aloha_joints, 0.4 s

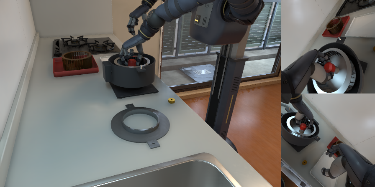R joints 118 50 -107 139 -112 72 -97, 416 -125 206, 0 0 -100, 98 21 0, 46, tips 15 16 124, 24 77 125, 7 77 125, -10 40 66, -22 39 60. L joints 118 37 -130 116 66 -36 60, 518 99 123, -1 1 -100, -84 54 1, 30, tips 15 -24 124, 24 -69 125, 6 -69 125, -10 -41 57, -22 -41 51. Torso joints 694. Base. Camera 784 979 454, -29 -83 -47, -95 32 2
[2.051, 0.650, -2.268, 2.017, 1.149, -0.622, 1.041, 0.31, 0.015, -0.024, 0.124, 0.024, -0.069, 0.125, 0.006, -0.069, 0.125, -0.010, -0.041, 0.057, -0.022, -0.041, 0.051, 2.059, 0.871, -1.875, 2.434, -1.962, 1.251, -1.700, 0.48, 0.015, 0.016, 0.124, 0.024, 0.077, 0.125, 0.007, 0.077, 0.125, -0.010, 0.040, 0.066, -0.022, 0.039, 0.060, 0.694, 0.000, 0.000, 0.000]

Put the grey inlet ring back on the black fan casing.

[2.011, 0.699, -2.248, 1.894, 1.736, -0.472, 0.086, 0.15, 0.016, -0.047, 0.117, 0.023, -0.058, 0.122, 0.006, -0.059, 0.121, -0.010, -0.043, 0.056, -0.021, -0.042, 0.051, 2.058, 0.868, -1.875, 2.433, -1.964, 1.252, -1.698, 0.48, 0.015, 0.016, 0.124, 0.024, 0.078, 0.125, 0.007, 0.077, 0.125, -0.010, 0.040, 0.066, -0.021, 0.039, 0.059, 0.695, 0.000, 0.000, 0.000]
